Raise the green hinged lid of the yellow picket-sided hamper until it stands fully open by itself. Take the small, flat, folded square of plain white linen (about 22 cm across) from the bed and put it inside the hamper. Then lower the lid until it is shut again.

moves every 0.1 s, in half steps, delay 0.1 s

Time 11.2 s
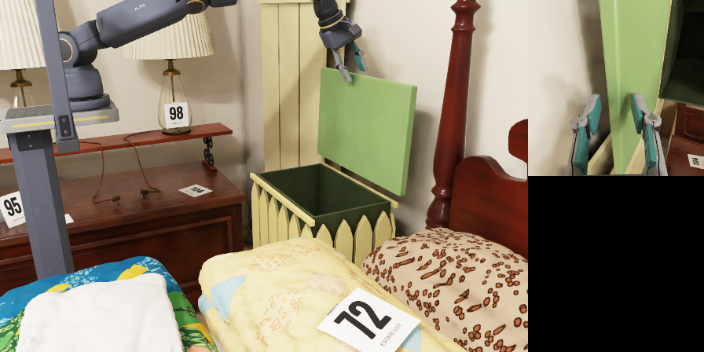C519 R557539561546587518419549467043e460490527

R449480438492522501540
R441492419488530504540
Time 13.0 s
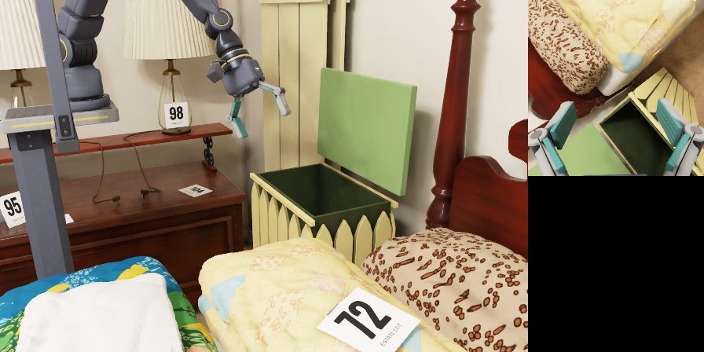C519 R497559479538585464421550536096e429455521

R429530423502522498500e507506493
R428528425502522498500e509510493
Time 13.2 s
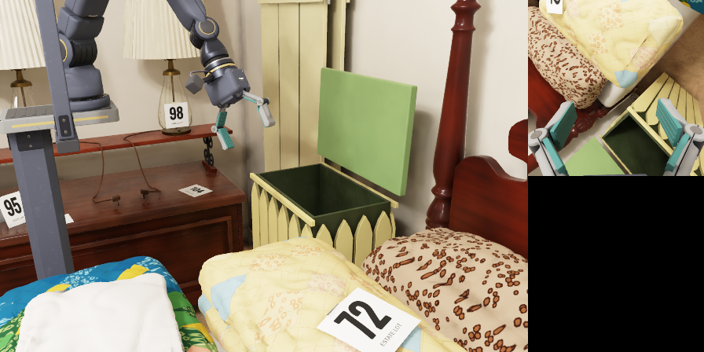C519 R489562471536585462425551543096e429456520

R428528427501522496500
R426528427501522496500
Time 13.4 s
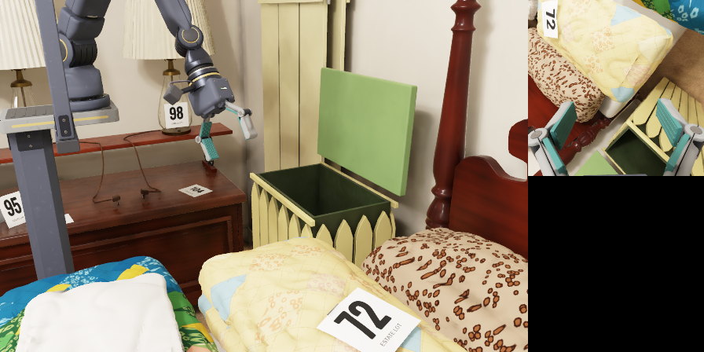C519 R481565463535585460430552549096e430457519

R424528427502522498500
R424528429502522498500
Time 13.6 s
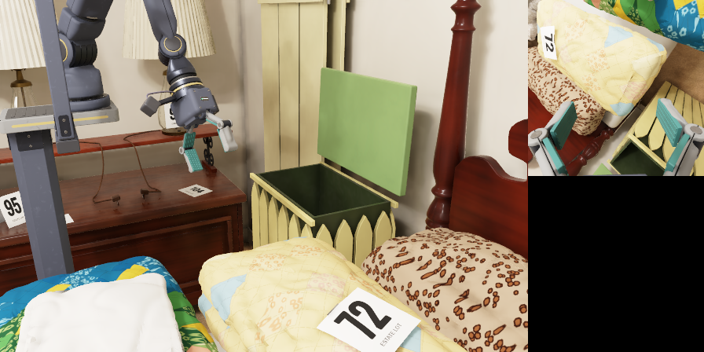C519 R472568455532585458435552555096e431459516

R422530430503522496500e514526468
R422530432503522496500e518532469
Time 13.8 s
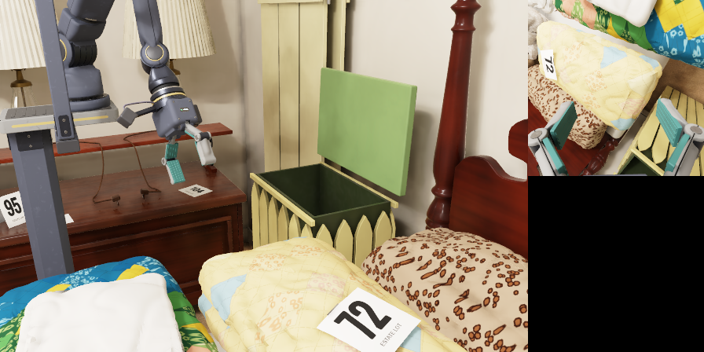C519 R464572447530585456441553561096e433462512

R422530432501522496500e524538469
R422530432502520498500e528546468
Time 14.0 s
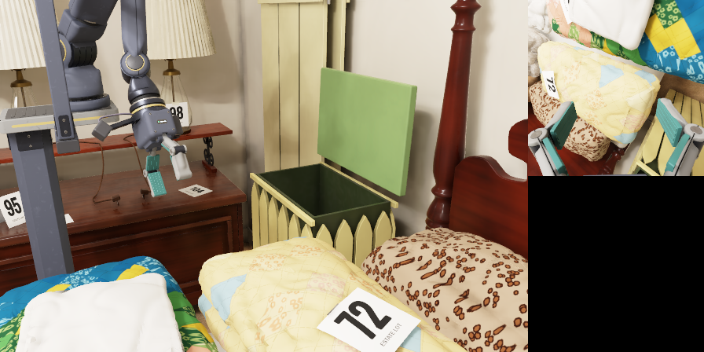C519 R455575440528585455447553566096e435466509

R421534434504520497500e532554466
R423538436504520497500e531564462
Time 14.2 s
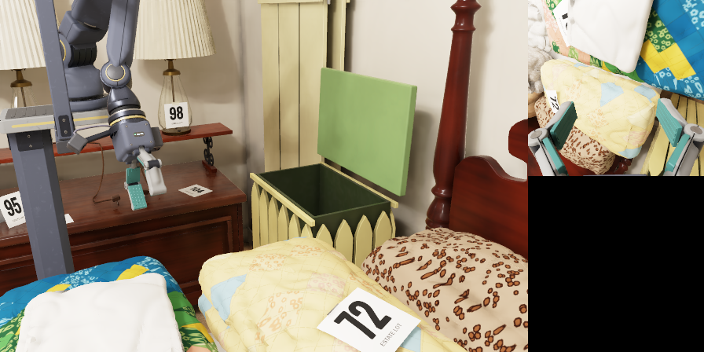C519 R447579432525585454452552571096e438472505

R427540439504520497500e531574460
R434542442504518497500e529580462
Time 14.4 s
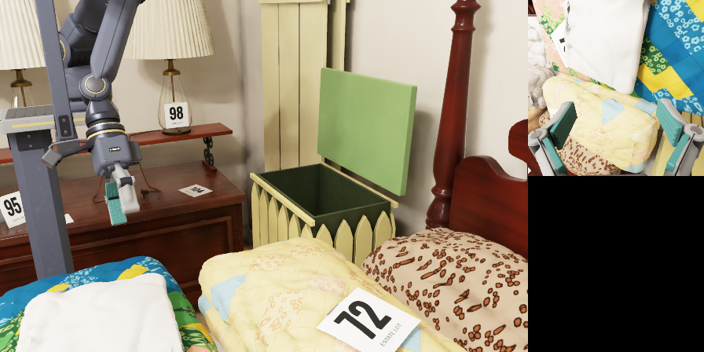C519 R438583425523586454458551575096e441480500

R448536454504514497500e522572469
R466528470502510500500e513554478
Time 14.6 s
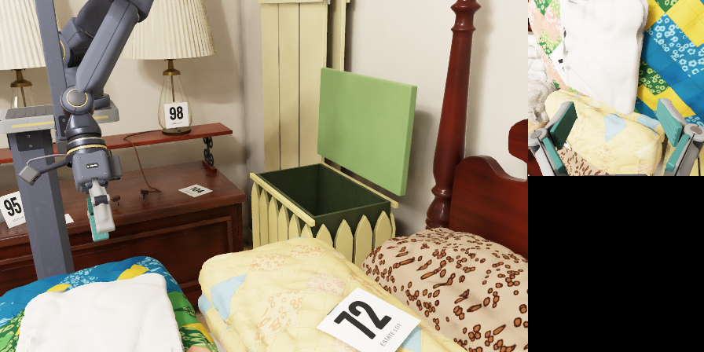C519 R432587420521586454463550578096e444488496

R484516484500506500500e507528489
R495506495e504510497
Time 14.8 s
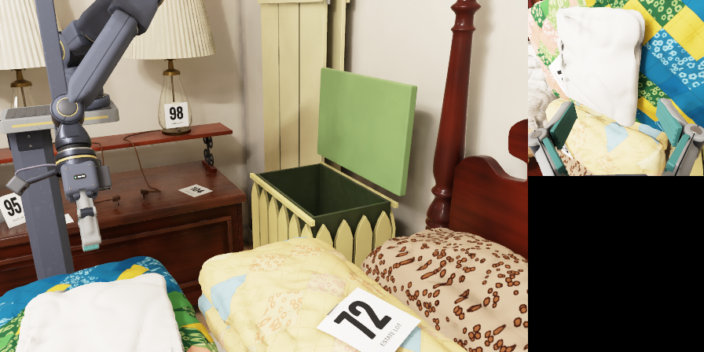C519 R430589418520587454465550579096e444492495

hold
hold
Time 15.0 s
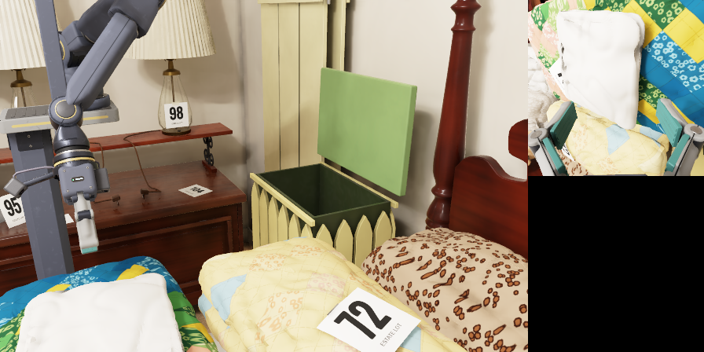C519 R430589418520586454465550579096e445492495

R505520491e510528497
R508542481e519558491
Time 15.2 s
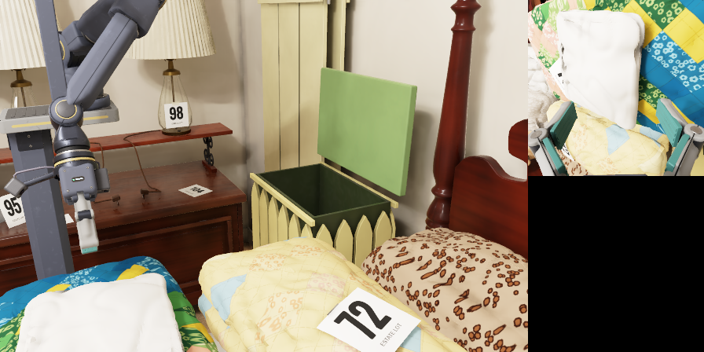C519 R430591417520586454465550579096e445494494

R511554474500502500500e523578491
R512554470e520584495
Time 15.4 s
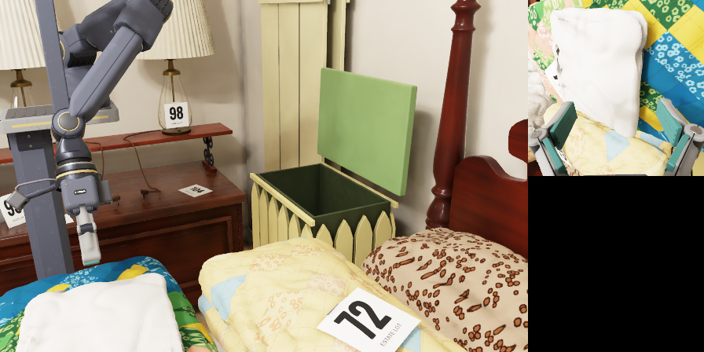C519 R431597414520587454466550580096e448503493

R516540470e514574496
R514522470e508554497
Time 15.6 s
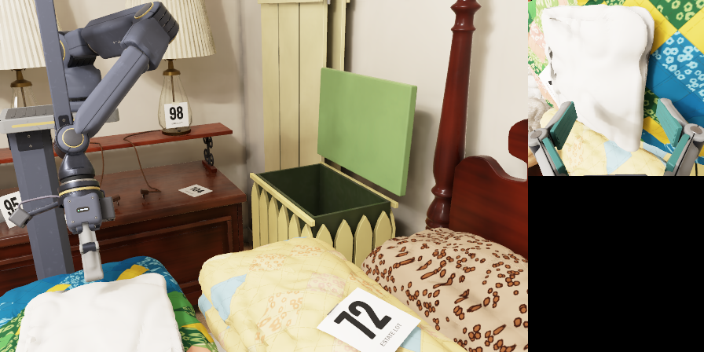C519 R433602411520587454466550580096e449511493

R510508481e502528498
hold
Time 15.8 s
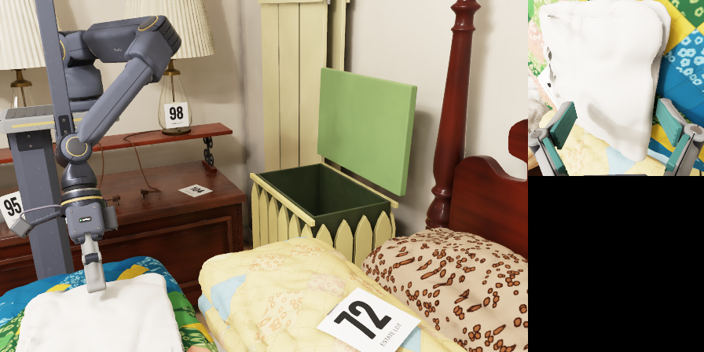C519 R434603408520587454466550580096e450515493

R500500500
R500500500
R500500500500500500460
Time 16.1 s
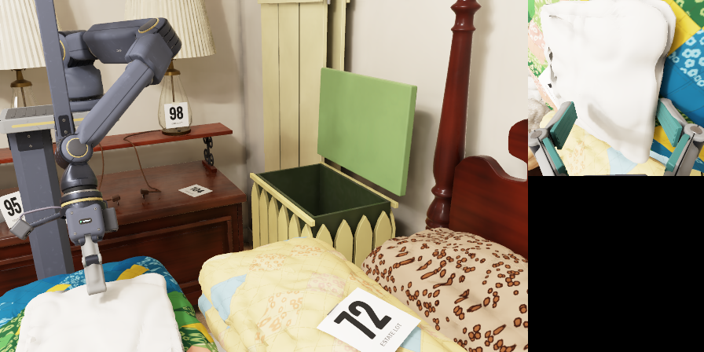C519 R434603408520587454466550580096e450515493

R500500500500500500460
R500500500500500500460
hold
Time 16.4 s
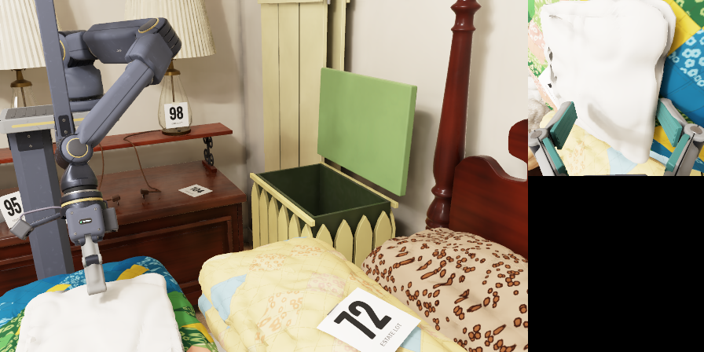C519 R434603408520587454466550580095e450515493

R500500500500500500460
R500500500500500500460
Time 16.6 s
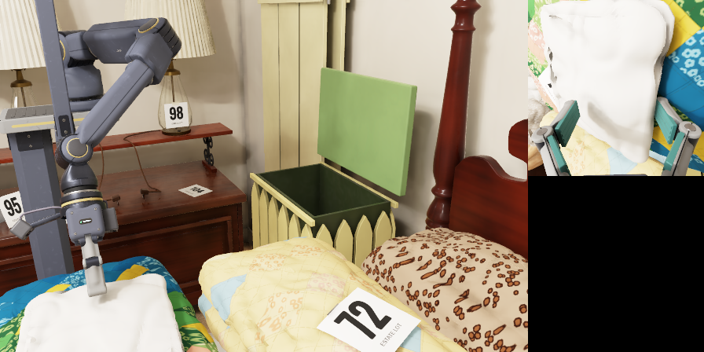C519 R434603408520587454466550580083e450515493

R500500500500500500460
R500500500500500500460
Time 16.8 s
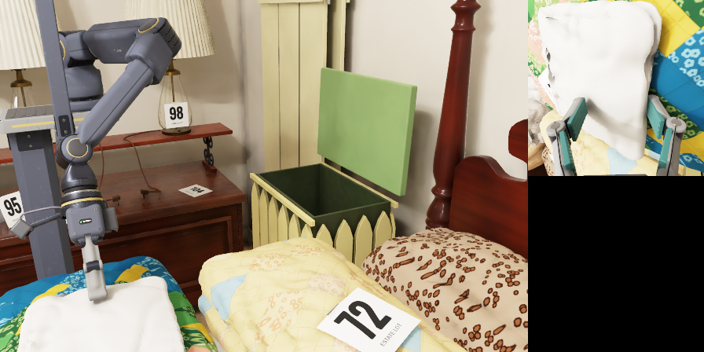C519 R434603408520587454466550580065e450515493

R500500500500500500460
R500500500500500500490
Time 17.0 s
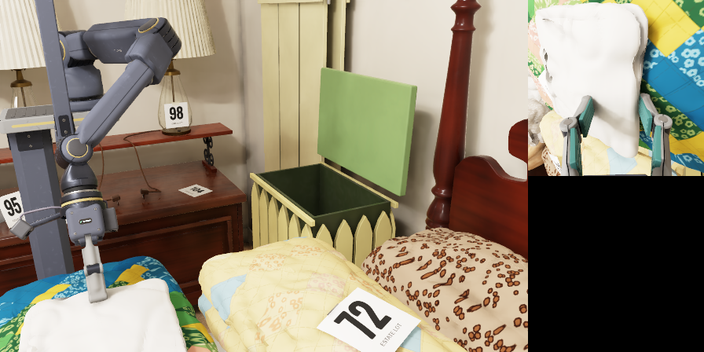C519 R434603408520587454466550580048e450515493

R500500500500500500490
R500502500500500500490
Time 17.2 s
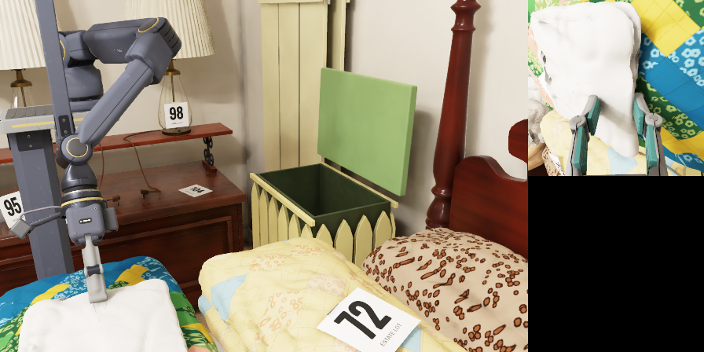C519 R434603408520586454466550580034e450514493

R500502500500500500490
R500502500500500500490
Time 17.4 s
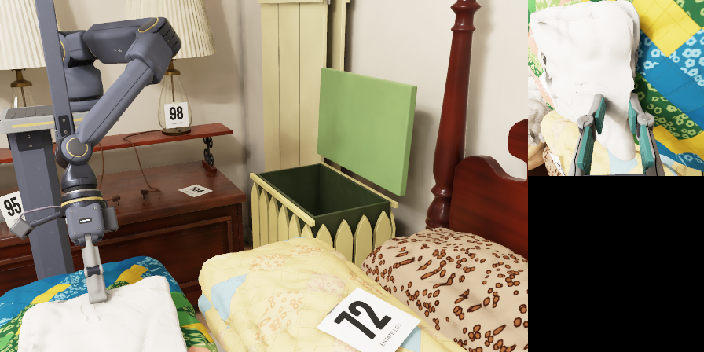C519 R434603408520586454466550580034e450515493

R500500500500500500490
R500500500500500500490
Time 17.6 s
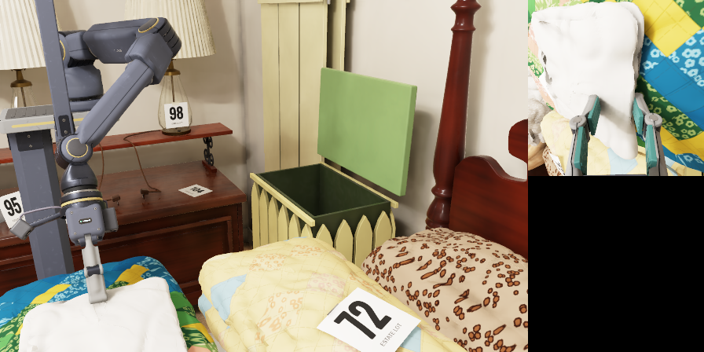C519 R434603408520586454466550579040e450515493

R500500500500500500490
R500502500500500502490
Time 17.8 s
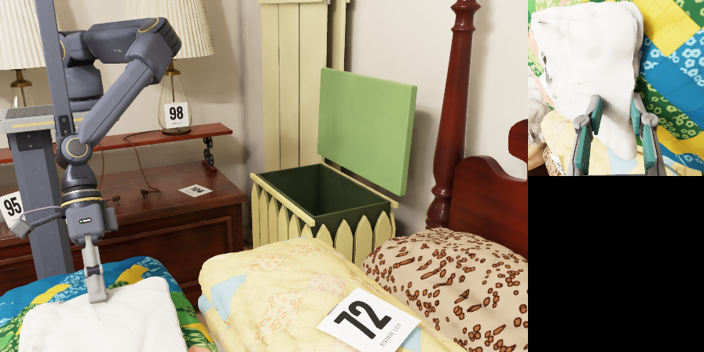C519 R434603408520586453466551579029e450514493

R500502500502500502490
R500502500502498500490
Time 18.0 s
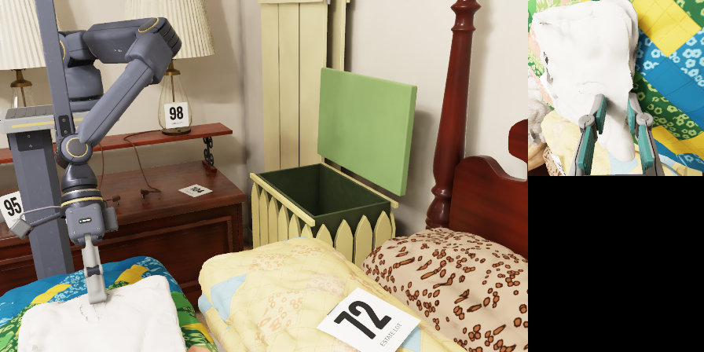C519 R434603408519586454466550580032e450515493

R500500500500498500490
R500500502500500500490
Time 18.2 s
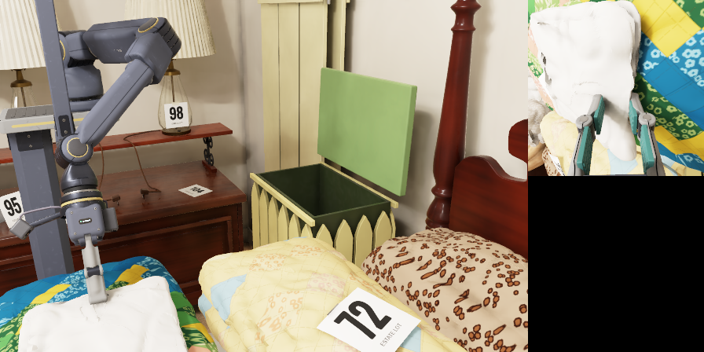C519 R434603408520587454466550580026e449514492

R500502502500500500490
R500502500500500500490
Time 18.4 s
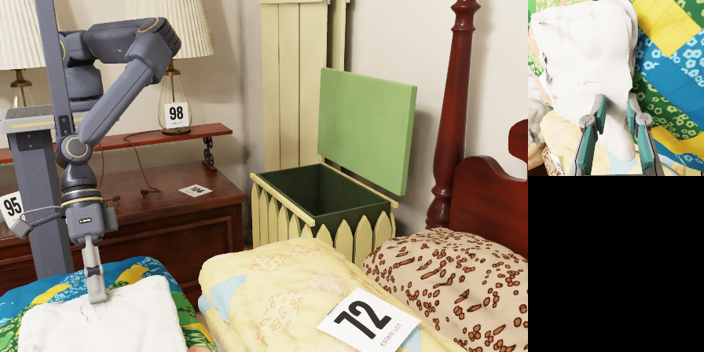C519 R434603408520586454466550579024e449514493

R500502500502500500490
R500502502502500502490
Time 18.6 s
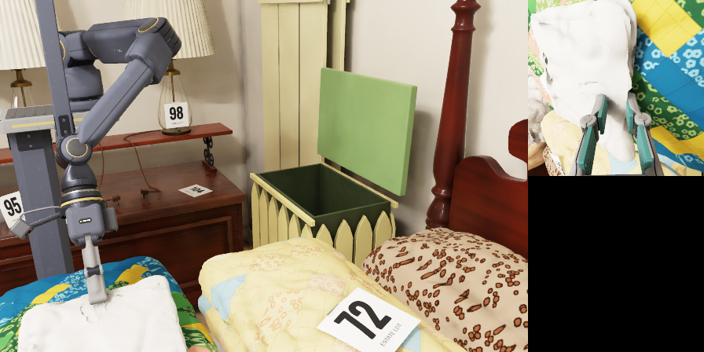C519 R434603408520586453466551579020e449514492

R500502502502500502490
R500502502502500500490
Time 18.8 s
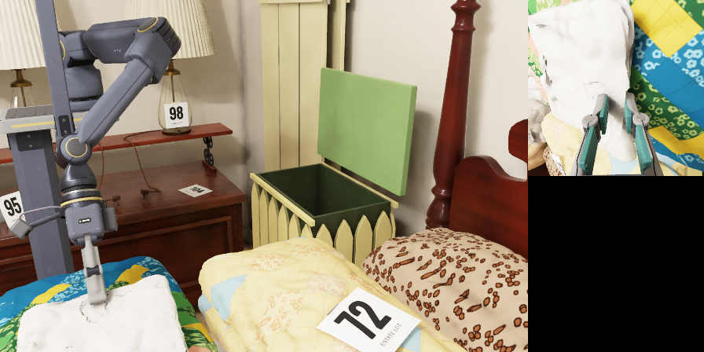C519 R434603408520586454466551579019e450514493

R498502502500500500490
R498504502
